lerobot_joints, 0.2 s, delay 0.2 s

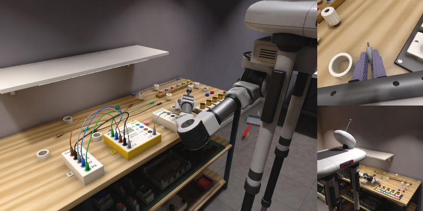R joints -87 73 115 135 129 31 -11, 656 -65 15, 56 -61 -56, -73 -68 0, 12. Torso joints 676. Base. Camera -97 882 611, 64 -63 -43, -70 -71 0
{"j1.pos": -87.0, "j2.pos": 72.6, "j3.pos": 114.7, "j4.pos": 134.9, "j5.pos": 128.8, "j6.pos": 30.6, "j7.pos": -11.1, "grip.pos": 11, "t1.pos": 675.7, "forward.pos": 0.0, "left.pos": 0.0, "turn_left.pos": 0.0}

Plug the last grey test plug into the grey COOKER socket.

{"j1.pos": -81.5, "j2.pos": 83.2, "j3.pos": 103.8, "j4.pos": 139.4, "j5.pos": 121.6, "j6.pos": 41.8, "j7.pos": -15.9, "grip.pos": 0, "t1.pos": 676.0, "forward.pos": 0.1, "left.pos": 0.0, "turn_left.pos": 0.0}
